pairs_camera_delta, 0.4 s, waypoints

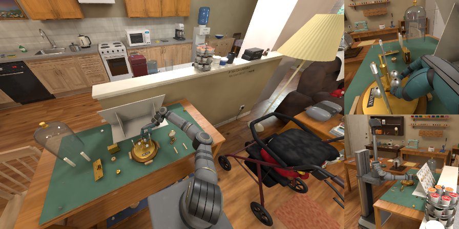R -172 160 732, -8 99 -15, -100 -7 5, 9, tips 13 25 104, 13 55 105, 5 37 53. Base. Camera 708, 0 -73 -68

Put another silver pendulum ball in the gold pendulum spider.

position x=+1 y=+7 z=+7 grip=-9 thumb thumb_x=+1 thumb_y=+10 thumb_z=-3 index index_x=+2 index_y=-11 index_z=-3 middle middle_x=+0 middle_y=+0 middle_z=+0 | base forward=+0 left=+0 turn_left=+0.0
